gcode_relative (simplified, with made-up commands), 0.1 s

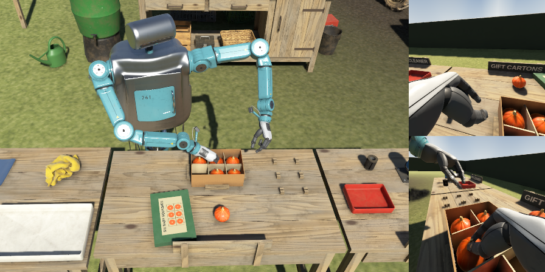R 360 259 77, -33 52 -79, 84 54 0, 0, tips 15 36 125, 16 56 126, 7 44 65. L 422 440 168, 21 -58 -79, -94 -34 0, 10, tips 15 -29 124, 15 -65 126, 6 -43 74. Base. Camera 1596 -158 1468, -70 20 -69, 25 97 2

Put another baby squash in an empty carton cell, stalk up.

T1 G91 G1 X0.0 Y0.0 Z0.0 A0.0 B0.0 C0.0 S1.4
T1 M100 (thumb) 1.0 0.7 -0.9
T2 G91 G1 X0.0 Y0.0 Z0.0 A0.0 B0.0 C0.0 S10.0
